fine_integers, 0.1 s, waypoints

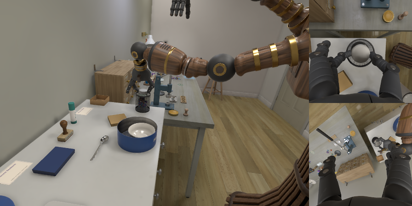R 667 26 1346, 0 0 -100, 0 100 0, 126, tips 0 -75 145, 23 74 147, 0 74 147, -23 74 147. L 769 193 967, 14 -40 -91, -94 -35 1, 40, tips 0 30 145, 23 -79 145, 0 -28 146, -23 -80 145. Camera 298 905 1274, 44 -80 -40, -86 -51 7
66692,2563,134604,2,-31400,5,12610,0,-7531,14509,2303,7363,14674,0,7363,14674,-2303,7363,14674,76923,19266,96740,23357,-16261,5094,4020,0,3020,14491,2303,-7862,14484,0,-2770,14603,-2303,-7969,14466

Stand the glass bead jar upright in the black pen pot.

66635,2666,134697,-3,-31412,2,12610,0,-7528,14510,2303,7360,14675,0,7360,14675,-2303,7360,14675,76858,19285,96319,23418,-16142,5205,2544,0,1229,13994,2303,-7825,14500,0,-243,13719,-2303,-7932,14484
